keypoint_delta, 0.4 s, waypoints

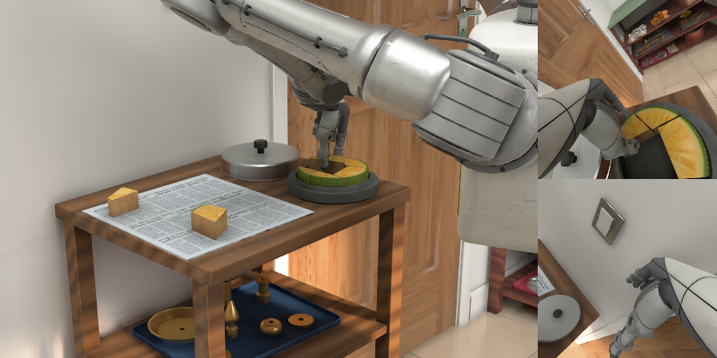R 28 216 1737, 0 100 0, -91 0 42, 104, tips 9 -10 133, 25 112 135, 7 113 135, -11 113 131. L 110 501 1565, -1 100 1, -42 0 -91, 23, tips 14 -22 134, 16 -73 136, 7 -48 70, -11 -46 62. Camera 546, 0 33 94, 100 1 0

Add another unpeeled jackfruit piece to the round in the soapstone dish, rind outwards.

R500500500500500500500500500 L500497500497501495501501504t500504500i500496500m500501501r500501500
